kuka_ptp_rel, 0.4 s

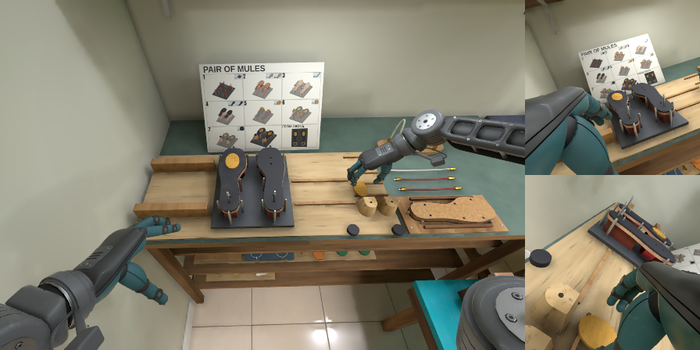R joints 64 114 -91 96 142 -55 -88, 299 -608 941, 2 2 -100, 71 70 2, 56, tips 15 12 125, 23 82 126, 6 82 126, -10 40 66. L joints 36 7 -28 120 50 -93 19, 437 -51 1107, -14 -39 -91, -70 69 -18, 96, tips 15 12 123, 21 -106 124, 4 -106 125, -13 -107 122. Torso joints 362. Head -46 50. Camera 213 -56 1522, 44 -46 -77, -72 -69 0

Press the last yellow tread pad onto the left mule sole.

R: PTP_REL {A1 0.13, A2 -0.42, A3 -1.12, A4 -0.56, A5 0.47, A6 0.50, A7 -1.06}
R: GRIP(56.1)
